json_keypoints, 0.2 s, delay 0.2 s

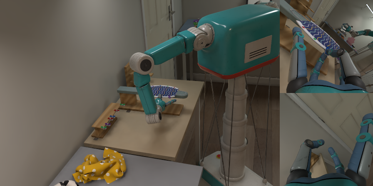R 523 -161 246, 94 34 -9, -9 -3 -100, 18, tips 0 -16 123, 96 0 108, 0 16 123, -92 0 112. L 154 432 128, 72 -68 -8, 0 -12 99, 0, tips 0 8 121, 81 0 120, 0 -6 121, -81 0 120. Base. Camera -1120 1215 988, 78 -40 -48, -50 -86 -10
{"right": {"points": [410.5, -201.0, 257.6, 524.7, -160.1, 265.5, 521.3, -161.3, 227.2], "thumb": [0.0, -16.2, 123.1], "index": [96.2, 0.0, 108.3], "middle": [0.0, 15.6, 122.8], "ring": [-92.1, 0.0, 112.1]}, "left": {"points": [67.4, 513.7, 137.7, 154.3, 430.4, 137.7, 154.3, 432.8, 117.9], "thumb": [0.0, 7.9, 121.3], "index": [80.7, 0.0, 120.2], "middle": [0.0, -5.5, 120.9], "ring": [-80.7, 0.0, 120.2]}, "base": [0.0, 0.0, 0.000]}

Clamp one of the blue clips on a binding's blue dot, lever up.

{"right": {"points": [410.5, -201.0, 257.5, 524.6, -160.0, 265.6, 521.2, -161.2, 227.0], "thumb": [0.0, -16.3, 123.1], "index": [96.1, 0.0, 108.4], "middle": [0.0, 16.1, 123.0], "ring": [-96.0, 0.0, 108.2]}, "left": {"points": [67.8, 513.9, 137.6, 154.7, 430.2, 140.6, 154.7, 433.4, 114.7], "thumb": [0.0, 11.9, 121.6], "index": [82.2, 0.0, 119.7], "middle": [0.0, -9.2, 121.0], "ring": [-82.1, 0.0, 119.7]}}
